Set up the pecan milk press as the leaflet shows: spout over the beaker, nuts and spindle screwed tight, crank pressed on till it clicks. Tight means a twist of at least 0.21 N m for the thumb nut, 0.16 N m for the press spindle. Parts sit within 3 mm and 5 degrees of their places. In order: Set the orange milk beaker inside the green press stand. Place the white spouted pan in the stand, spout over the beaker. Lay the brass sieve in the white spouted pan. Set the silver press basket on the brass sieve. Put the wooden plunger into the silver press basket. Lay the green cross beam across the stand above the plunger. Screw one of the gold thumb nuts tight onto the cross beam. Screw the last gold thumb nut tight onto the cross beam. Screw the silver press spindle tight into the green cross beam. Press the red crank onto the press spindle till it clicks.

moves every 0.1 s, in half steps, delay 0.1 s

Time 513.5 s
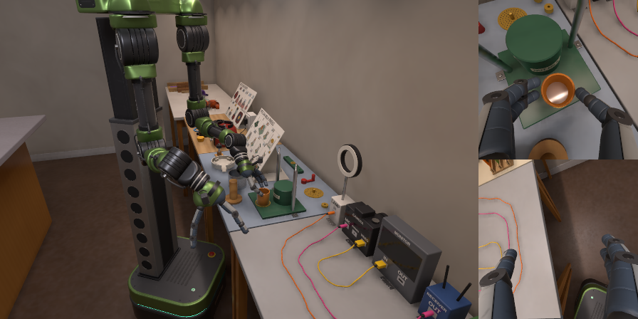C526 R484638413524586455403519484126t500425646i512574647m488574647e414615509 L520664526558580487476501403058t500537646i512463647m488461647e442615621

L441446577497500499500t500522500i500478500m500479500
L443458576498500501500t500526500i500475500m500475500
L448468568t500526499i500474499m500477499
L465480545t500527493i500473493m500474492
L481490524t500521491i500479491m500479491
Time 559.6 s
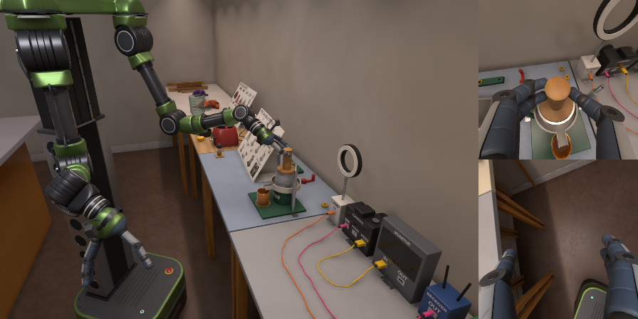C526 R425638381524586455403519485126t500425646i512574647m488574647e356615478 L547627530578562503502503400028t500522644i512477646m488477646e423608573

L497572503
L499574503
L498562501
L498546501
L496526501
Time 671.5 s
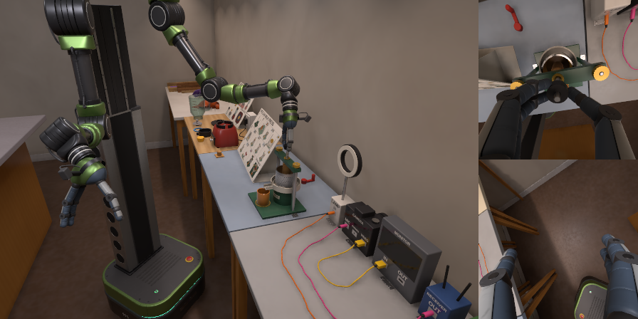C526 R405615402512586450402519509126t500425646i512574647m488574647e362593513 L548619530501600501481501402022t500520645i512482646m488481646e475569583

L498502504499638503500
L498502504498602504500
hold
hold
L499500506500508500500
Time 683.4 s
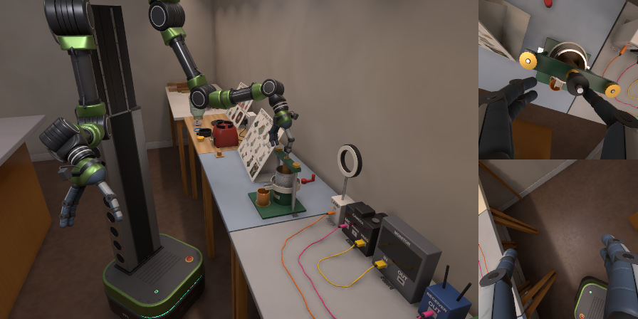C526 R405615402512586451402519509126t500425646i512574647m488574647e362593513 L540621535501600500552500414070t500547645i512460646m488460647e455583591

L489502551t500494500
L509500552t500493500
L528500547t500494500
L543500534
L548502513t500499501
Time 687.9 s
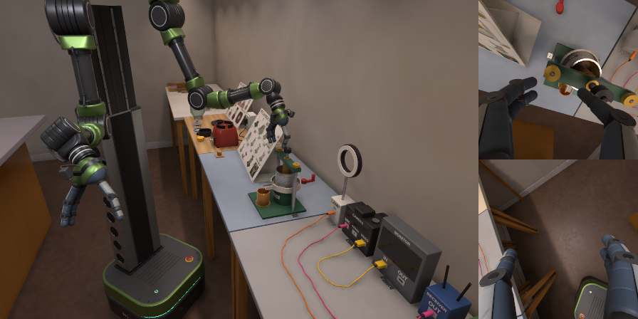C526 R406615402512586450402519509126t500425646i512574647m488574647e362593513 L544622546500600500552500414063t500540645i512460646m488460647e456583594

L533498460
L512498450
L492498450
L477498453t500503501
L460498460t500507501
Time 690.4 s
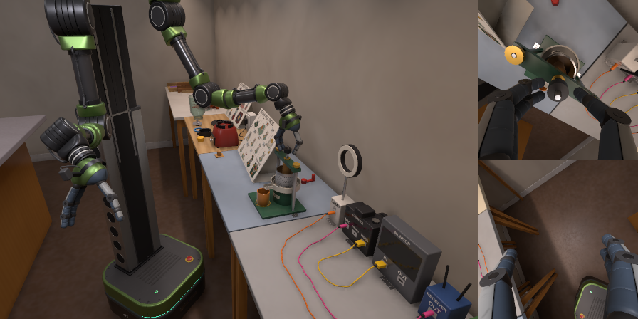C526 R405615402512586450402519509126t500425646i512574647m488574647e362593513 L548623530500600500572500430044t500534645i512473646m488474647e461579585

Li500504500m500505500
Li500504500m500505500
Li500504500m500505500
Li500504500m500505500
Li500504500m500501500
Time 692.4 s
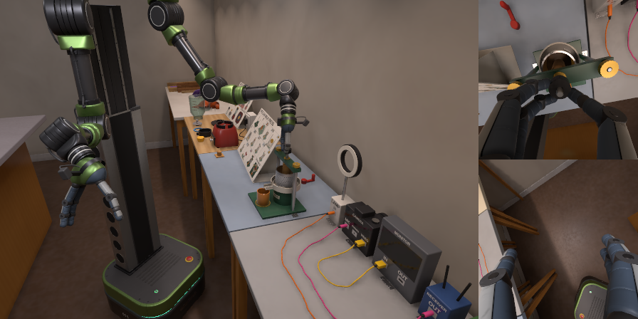C526 R405615402512586450402519509126t500425646i512574647m488574647e362593513 L546623531499600501495501400018t500521642i512481646m488493644e470573585

Lt500491497i500510497m500507497
L513492498t500501500i500499500m500499500
L513490498t500502500i500499500m500498500
L512484499499502498500t500503500i500498499m500498499
L510462500t500504500i500498499m500498499
L505438504t500513502i500488500m500481500
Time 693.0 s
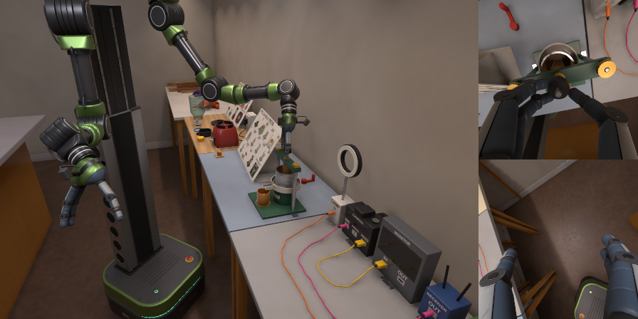C526 R405615402512586450402519509126t500425646i512574647m488574647e362593513 L547621530500600501494501400027t500525642i512477646m488484646e471573585

L476426519m500479499
L443432537499500503500t500507502i500492500
L418440550t500500501i500497500m500493500
L413444553
L418452550500502500500t500499501
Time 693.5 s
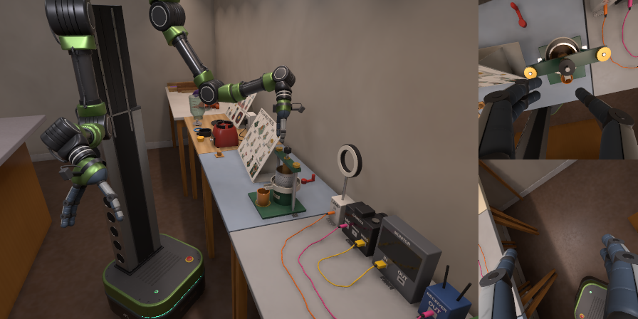C526 R405615402512586450402519509126t500425646i512574647m488574647e362593513 L536607537500600500494500400051t500534645i512467647m488466646e464578589

L432462542502500499500m500501501
L454476529502500499500
hold
hold
hold
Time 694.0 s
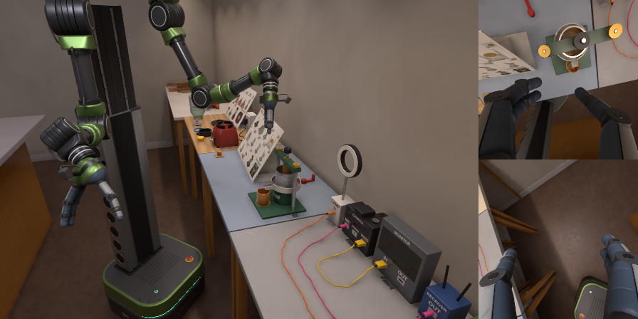C526 R405615402512586450402519509126t500425646i512574647m488574647e362593513 L529603542500600500493500400051t500534646i512467647m488466647e458582592

hold
hold
B505501500
B515504500
B526507500
L509504499 B535510500
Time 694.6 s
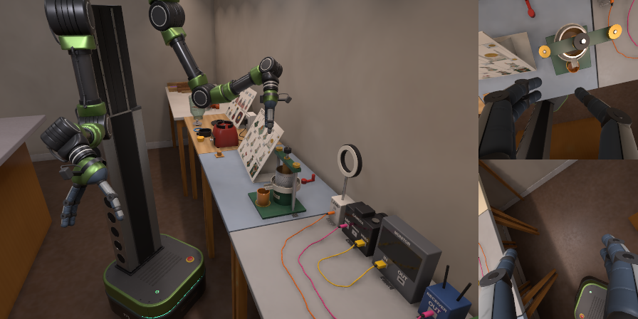C526 R409615401512586450402520509126t500425646i512574647m488574647e368593511 L533602541501600500493501400051t500534646i512467647m488466647e464582590

B543512500
B549513501
B552514501
B553515501
B551514500
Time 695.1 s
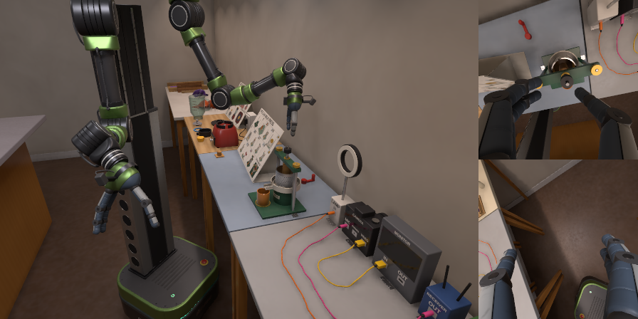C526 R435615394512586451402519509126t500425646i512574647m488574647e394593504 L558604534500600501494501400051t500534646i512467647m488466647e490582583

B548513500
B543512500
B536510500
B526507500
B516504501
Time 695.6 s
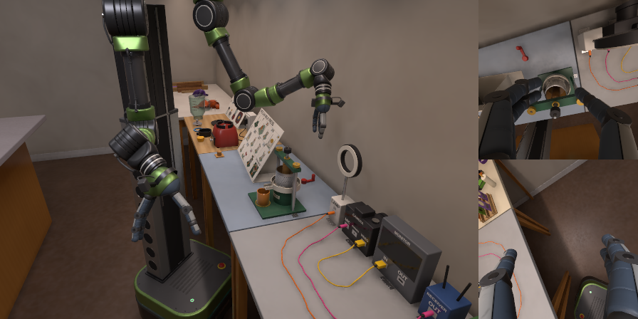C526 R458615388512586450402519509126t500425646i512574647m488574647e415593499 L582604528500600501494501400051t500534646i512467647m488466647e510582578

hold
hold
hold
hold
hold
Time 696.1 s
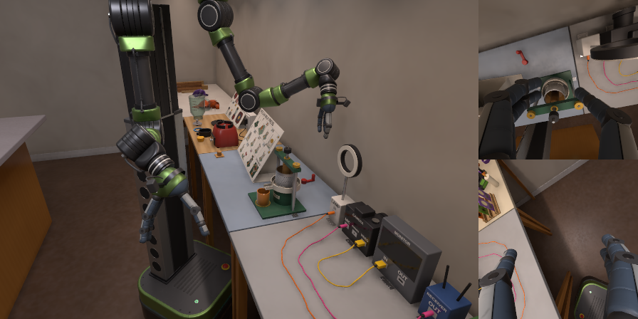C526 R459615388512586450402519509126t500425646i512574647m488574647e417593498 L582603528501600500494501400051t500534646i512467647m488466647e512582577

hold
hold
hold
hold
hold
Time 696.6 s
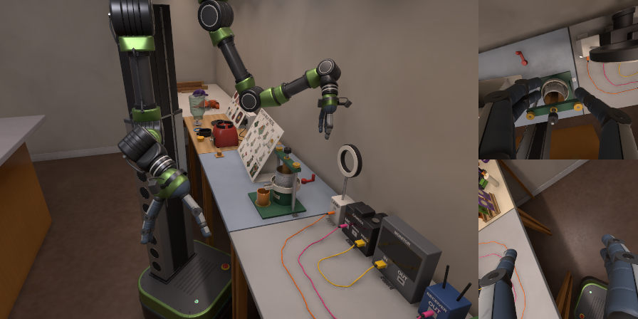C526 R461615387512586451402519509126t500425646i512574647m488574647e417593498 L584603527500600501494501400051t500534646i512467647m488466647e512582577

hold
hold
hold
L497526524
L491552547
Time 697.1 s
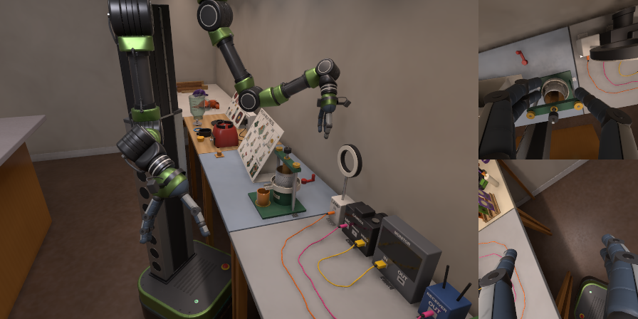C526 R460615387512586451402519509126t500425646i512574647m488574647e417593498 L583603527500600501494501400051t500534646i512467647m488466647e512582578

L487582570
L485600581
L483616582
L483624577
L480630567501500497500
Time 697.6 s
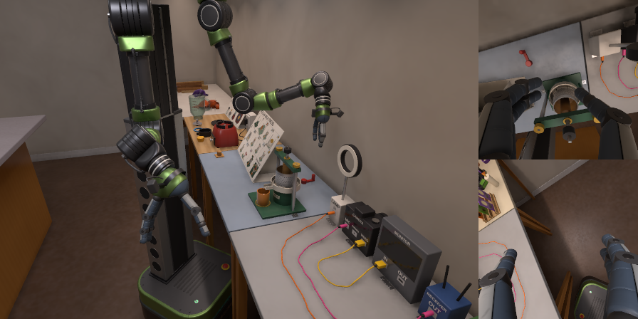C526 R460615388512586450402519509126t500425646i512574647m488574647e417593498 L581622541500600500494500400051t500534646i512467647m488466647e502588586

L479632558501502497500
L479616544501512497500
L482594530500526500500
L485570517500538500500
L490554510500546500500
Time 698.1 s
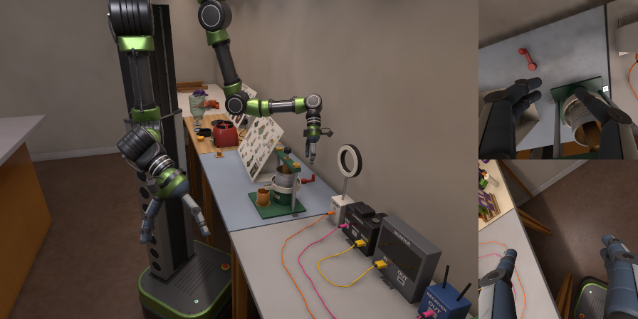C526 R460615387512586450402519509126t500425646i512574647m488574647e417593498 L578645551501600500485501401051t500534646i512467647m488466647e496589589

L492544506500550500500
L491538504500552500500
L492534503500552500500
L491532501500552500500
L491532501500552500500
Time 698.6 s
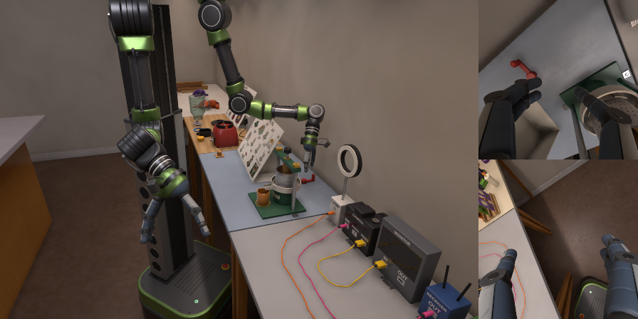C526 R460615387512586450402519509126t500425646i512574647m488574647e417593498 L576655552501600500452501412051t500534646i512467647m488466647e501588588

L493530500498552501500
L492530503498552501500
L494528502500552500500
L492530503500550500500
L494528502500550500500
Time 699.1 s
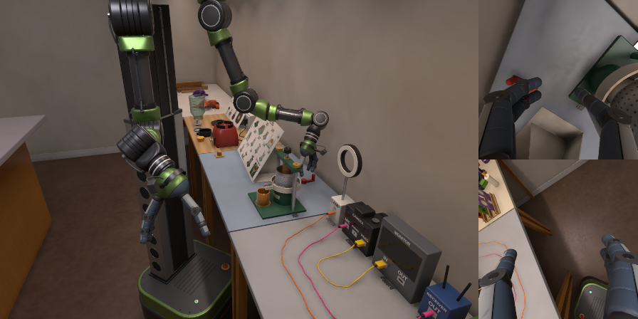C526 R460615387512586450402519509126t500425646i512574647m488574647e417593498 L575661552501600499424500436051t500534646i512467647m488466647e507586585

L492528503500552500500
L495526503500552500500
L493526505500552500500
L495526506500548500500
L495518503501536502500
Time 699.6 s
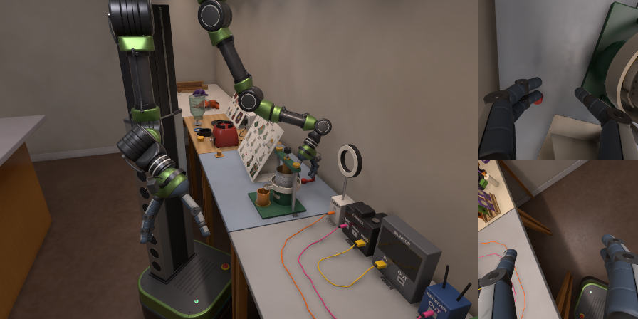C526 R460615387512586450402519509126t500425646i512574647m488574647e417593498 L574667552501600499406500467051t500534646i512467647m488466647e512583583

hold
L498502501
hold
hold
hold
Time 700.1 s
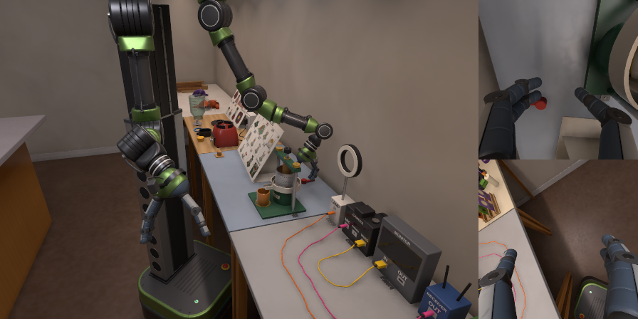C526 R460615387512586450402519509126t500425646i512574647m488574647e417593498 L574669553500600500402500479051t500534646i512467647m488466647e514582582

L498506504499516498500
L497516507499532498500
L495522511500546500500
L496524512500550500500
L497522514500552500500
L498520518500552500500
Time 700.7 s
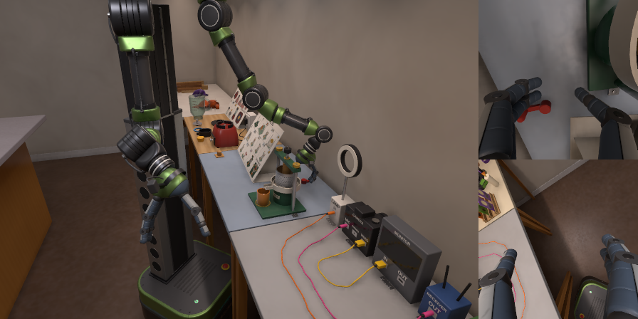C526 R460615387512586451402519509126t500425646i512574647m488574647e417593498 L573673554500600499400500507051t500534646i512467647m488466647e517580579

L499514523500552500500
L502506528502552499500
L503500529502550499500
L505492528502550499500
L505486528500550500500
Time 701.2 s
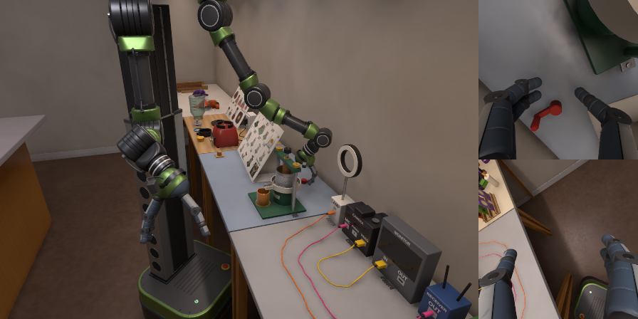C526 R460615387512586450402519509126t500425646i512574647m488574647e417593498 L574675559500600499408500539051t500534646i512467647m488466647e517580579

L505482528501552502500
L508480529500552500500
L508480529502552499500
L508480529502552499500
L509478530502552499500
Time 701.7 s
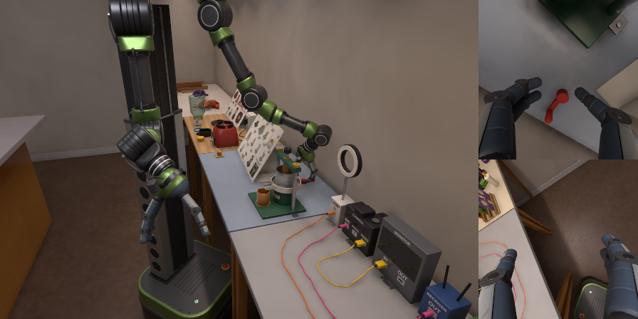C526 R460615387512586451402519509126t500425646i512574647m488574647e417593498 L576672564500600499428500569051t500534646i512467647m488466647e513582580

L508476533502552499500
L509476535500550500500
L508484533500546500500
L509496530500540500500
L505512521502526499500
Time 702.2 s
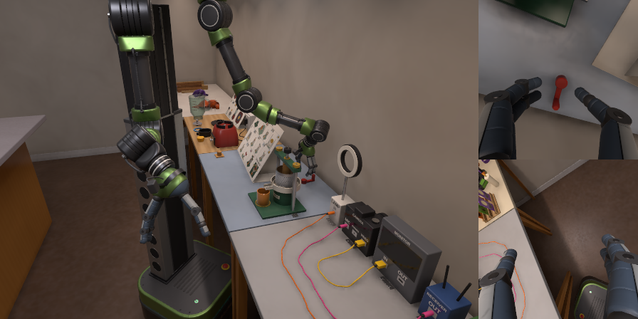C526 R460615387512586450402519509126t500425646i512574647m488574647e417593498 L578668571500600499459500591051t500534646i512467647m488466647e508585583

L502522513502514499500
L499522506
L498518501
hold
hold
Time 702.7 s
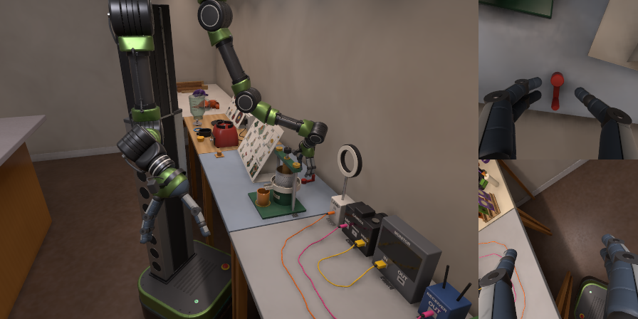C526 R460615387512586451402519509126t500425646i512574647m488574647e417593498 L578672573500600500465500594051t500534646i512467647m488466647e508585583

L498500501
hold
hold
L501522502t500495500i500505500m500505500
L501542502
L500554500t500494500i500505500m500505500
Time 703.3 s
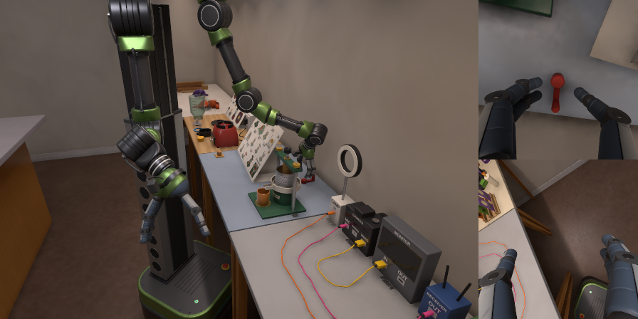C526 R460615387512586450402519509126t500425646i512574647m488574647e417593498 L578675573500600500464500593044t500531646i512470647m488470647e510584582

L500550500t500494500i500505500m500506500
L498536501t500494500i500505500m500506500
L498522501t500494500i500505500m500506500
Lt500494500i500505500m500506500
Lt500494500i500505500m500506500
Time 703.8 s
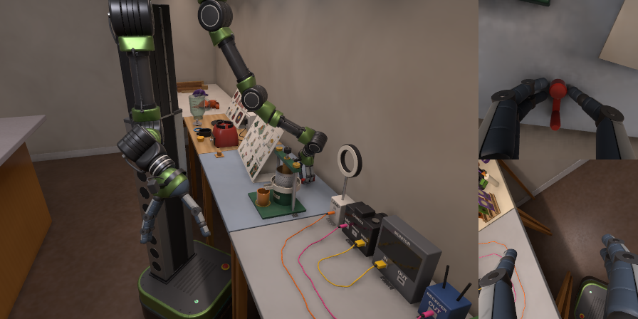C526 R460615387512586450402519509126t500425646i512574647m488574647e417593498 L579682573500600500464500593028t500522646i512477647m488478647e515581580

Lt500494500i500505500m500506500
Lt500494500i500505500m500506500
Lt500500499i500505500m500501499
Lt500491496i500506498m500507497
Lt500476488i500517493m500519492
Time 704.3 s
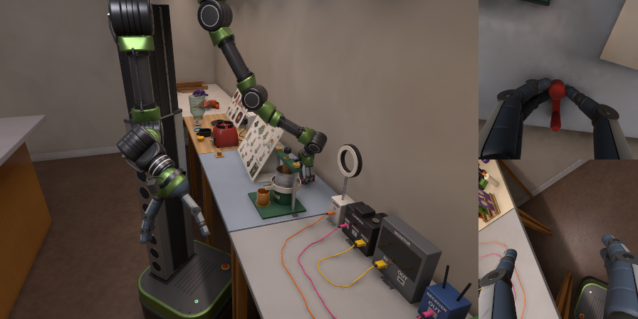C526 R460615387512586451402519509126t500425646i512574647m488574647e417593498 L578682572500600500464500593020t500518645i512482647m488481647e515581580

Lt500464479i500526488m500529487
L501484497498502501500t500471485i500521491m500524490
L499456488498508501500t500473486
L500428476500518500500t500474487m500525490
L500408461500532500500i500522490
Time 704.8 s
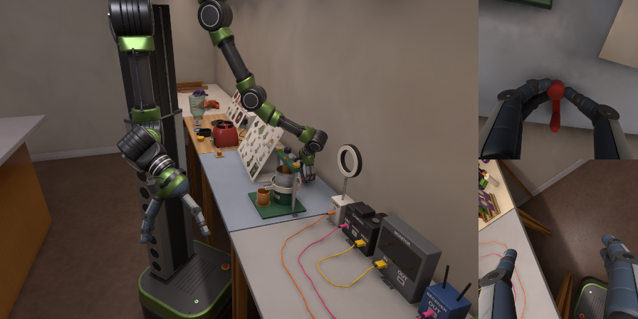C526 R460615387512586450402519509126t500425646i512574647m488574647e417593498 L579677571500600500468500595017t500516644i512482646m488481647e512583581

L502398453500540500500t500472485i500523489m500526488
L500400451500546500500t500469482i500526487m500529486
L500404451500548500500t500466479i500529485m500532484
L500410454500550500500t500464478i500530485m500533483
L499414457500550500500t500465478
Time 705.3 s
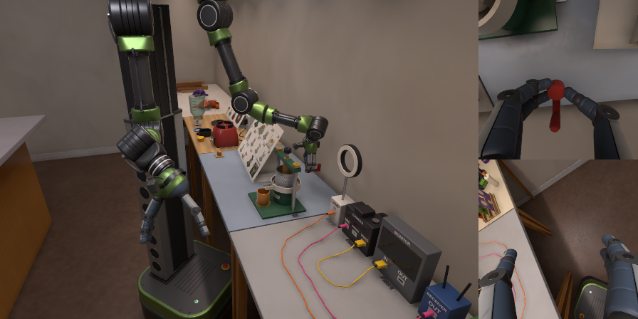C526 R460615387512586451402519509126t500425646i512574647m488574647e417593498 L580656560500600500502500600017t500515644i512482646m488481647e503586580

L499418460500550500500
L494420460500550500500
L493422461500550500500
L487424460500550500500t500467481i500529486m500532485
L484426463500550500500t500472485i500525488m500528487
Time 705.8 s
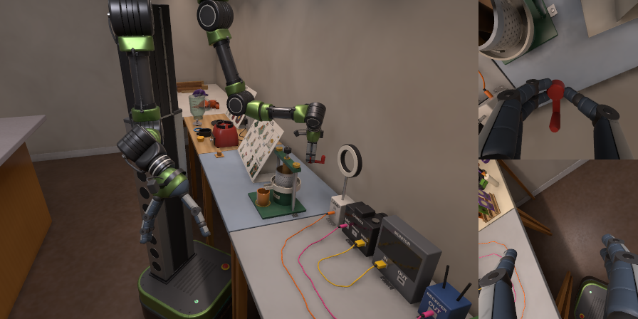C526 R460615387512586450402519509126t500425646i512574647m488574647e417593498 L579641552500600500534500594017t500515644i512482646m488481647e498588580

L478428461500550500500t500475488i500522490m500525489
L474428462500550500500
L470428463498548501500
L462430463498548501500
L455432466498548501500
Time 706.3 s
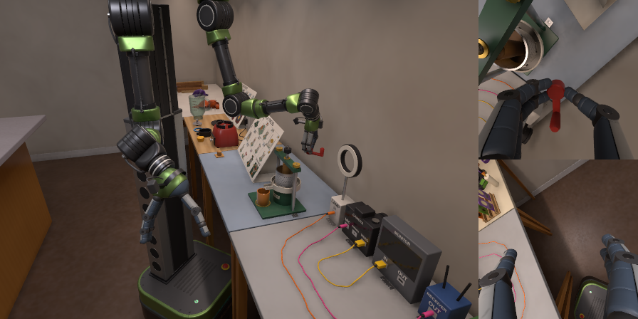C526 R460615387512586451402519509126t500425646i512574647m488574647e417593498 L573625543499600500567500575017t500516644i512482646m488481647e494589580

L447434466500550500500
L440436466500550500500
L431438467500550500500
L425436464499550498500
L417436465498548501500t500473486i500524489m500527488
